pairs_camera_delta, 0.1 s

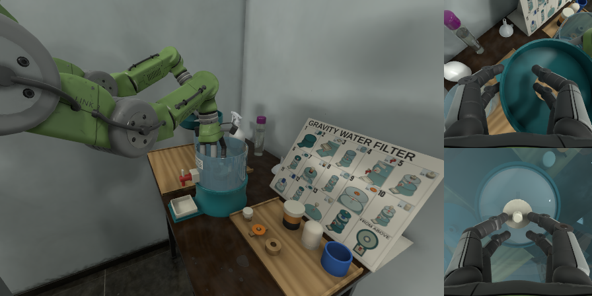R -20 56 676, 13 92 37, -32 39 -86, 30, tips 18 -23 147, 18 23 147, -18 22 146, -18 -22 146. L -55 -145 822, 58 80 15, -33 40 -86, 45, tips 18 30 147, 18 -30 147, -18 -34 147, -18 36 147. Base. Camera 471, 1 -91 -42

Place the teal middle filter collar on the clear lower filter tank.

R: position x=+0 y=+0 z=+0 grip=+1 thumb thumb_x=+0 thumb_y=-1 thumb_z=-1 index index_x=+0 index_y=+0 index_z=+0 middle middle_x=+0 middle_y=+2 middle_z=+1 ring ring_x=+0 ring_y=-2 ring_z=+0 | L: position x=+0 y=+0 z=+0 rotation rx=-0.1 ry=+0.0 rz=+0.1 grip=-15 thumb thumb_x=+0 thumb_y=+0 thumb_z=+0 index index_x=+0 index_y=+6 index_z=+0 middle middle_x=+0 middle_y=+41 middle_z=-15 ring ring_x=+0 ring_y=-42 ring_z=-15 | base forward=+0 left=+0 turn_left=+0.0
